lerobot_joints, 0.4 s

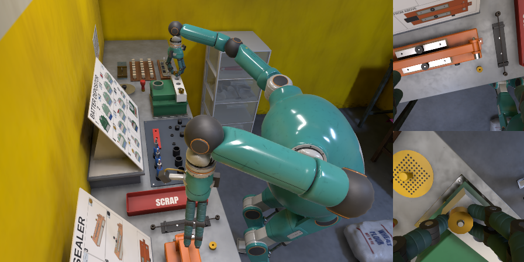R joints 111 83 -71 57 96 -101 -152, 573 -511 140, -1 0 -100, -89 46 1, 19, tips 0 -18 145, 12 18 146, -12 17 146. L joints 40 132 1 87 -50 104 -81, 394 464 301, 0 0 -100, 0 -100 0, 126, tips 0 75 145, 12 -74 147, -12 -74 147. Torso joints 378. Base. Camera 397 858 862, 2 -78 -63, -99 -8 7
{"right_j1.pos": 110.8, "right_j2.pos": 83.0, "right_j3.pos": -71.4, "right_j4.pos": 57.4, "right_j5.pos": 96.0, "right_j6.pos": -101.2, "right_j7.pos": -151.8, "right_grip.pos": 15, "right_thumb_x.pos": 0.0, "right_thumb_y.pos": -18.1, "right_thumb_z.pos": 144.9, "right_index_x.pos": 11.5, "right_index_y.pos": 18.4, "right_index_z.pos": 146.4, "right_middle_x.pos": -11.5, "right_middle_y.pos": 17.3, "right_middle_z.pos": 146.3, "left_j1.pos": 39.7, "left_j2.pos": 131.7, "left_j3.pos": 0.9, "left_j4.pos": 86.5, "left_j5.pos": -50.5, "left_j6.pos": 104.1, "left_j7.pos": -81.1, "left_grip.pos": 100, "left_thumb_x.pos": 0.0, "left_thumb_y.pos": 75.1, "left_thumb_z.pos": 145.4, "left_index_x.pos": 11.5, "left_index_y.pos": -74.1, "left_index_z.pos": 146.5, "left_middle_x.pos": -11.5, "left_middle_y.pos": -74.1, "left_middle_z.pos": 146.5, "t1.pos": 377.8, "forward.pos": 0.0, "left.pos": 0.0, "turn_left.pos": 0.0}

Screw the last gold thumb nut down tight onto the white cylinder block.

{"right_j1.pos": 110.1, "right_j2.pos": 83.5, "right_j3.pos": -70.6, "right_j4.pos": 58.4, "right_j5.pos": 95.7, "right_j6.pos": -100.9, "right_j7.pos": -97.6, "right_grip.pos": 3, "right_thumb_x.pos": 0.0, "right_thumb_y.pos": -6.2, "right_thumb_z.pos": 140.8, "right_index_x.pos": 11.5, "right_index_y.pos": 8.5, "right_index_z.pos": 143.6, "right_middle_x.pos": -11.5, "right_middle_y.pos": 7.3, "right_middle_z.pos": 143.3, "left_j1.pos": 39.7, "left_j2.pos": 131.6, "left_j3.pos": 0.8, "left_j4.pos": 86.6, "left_j5.pos": -50.5, "left_j6.pos": 104.1, "left_j7.pos": -81.1, "left_grip.pos": 100, "left_thumb_x.pos": 0.0, "left_thumb_y.pos": 75.2, "left_thumb_z.pos": 145.4, "left_index_x.pos": 11.5, "left_index_y.pos": -74.1, "left_index_z.pos": 146.5, "left_middle_x.pos": -11.5, "left_middle_y.pos": -74.1, "left_middle_z.pos": 146.5, "t1.pos": 378.0, "forward.pos": -0.1, "left.pos": 0.0, "turn_left.pos": 0.0}
